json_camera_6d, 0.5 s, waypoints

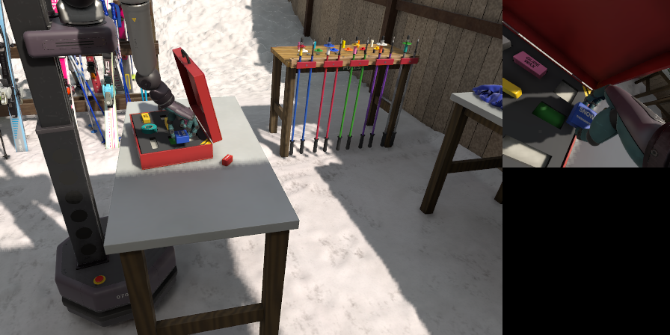R -248 -119 1290, -12 86 49, 92 -9 38, 41, tips 15 18 124, 23 74 126, 6 74 125, -10 43 56, -22 42 51. Base. Camera 1471, 3 -85 -52
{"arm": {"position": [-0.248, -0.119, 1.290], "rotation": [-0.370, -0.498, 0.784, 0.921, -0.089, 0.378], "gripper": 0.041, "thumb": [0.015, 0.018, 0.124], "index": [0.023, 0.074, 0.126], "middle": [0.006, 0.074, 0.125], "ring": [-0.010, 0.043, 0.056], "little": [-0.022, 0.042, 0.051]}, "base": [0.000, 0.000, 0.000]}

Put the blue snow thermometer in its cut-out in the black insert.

{"arm": {"position": [-0.225, -0.155, 1.346], "rotation": [-0.337, -0.503, 0.796, 0.933, -0.065, 0.354], "gripper": 0.027, "thumb": [0.016, 0.036, 0.121], "index": [0.023, 0.066, 0.124], "middle": [0.006, 0.065, 0.123], "ring": [-0.010, 0.042, 0.056], "little": [-0.021, 0.041, 0.051]}, "base": [-0.001, 0.000, 0.000]}
